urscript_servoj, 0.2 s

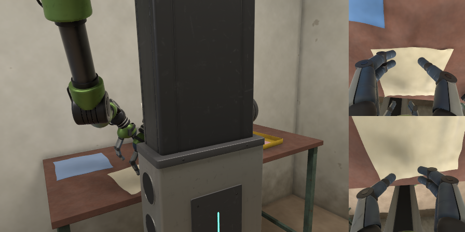R joints -23 -11 102 38 -79 106, 359 -33 64, 0 -1 -100, 7 -100 1, 46, tips 0 -33 146, 12 31 146, -12 31 147. L joints -20 20 66 37 -72 106, 555 -19 66, 0 2 -100, 7 -100 -2, 46, tips 0 32 146, 12 -31 147, -12 -31 146. Torso joints 804. Base. Camera -563 274 474, 88 -43 -20, -44 -90 -4
servoj([-0.4022, -0.1997, 1.7857, 0.6565, -1.3725, 1.8418]) # right
rq_move(162) # right
set_thumb([0.000, -0.033, 0.146]) # right
set_index([0.012, 0.031, 0.146]) # right
set_middle([-0.012, 0.031, 0.147]) # right
servoj([-0.3532, 0.3429, 1.1502, 0.6529, -1.2482, 1.8563]) # left
rq_move(161) # left
set_thumb([0.000, 0.032, 0.146]) # left
set_index([0.012, -0.031, 0.147]) # left
set_middle([-0.012, -0.031, 0.146]) # left
set_torso([0.804])
set_base([0.000, 0.000, 0.0000])

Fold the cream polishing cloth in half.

servoj([-0.3484, -0.2133, 1.7452, 0.6797, -1.3882, 1.7279]) # right
set_thumb([0.000, -0.032, 0.145]) # right
servoj([-0.3796, 0.3318, 1.1054, 0.6579, -1.1582, 1.8714]) # left
set_base([0.000, 0.000, -0.0004])
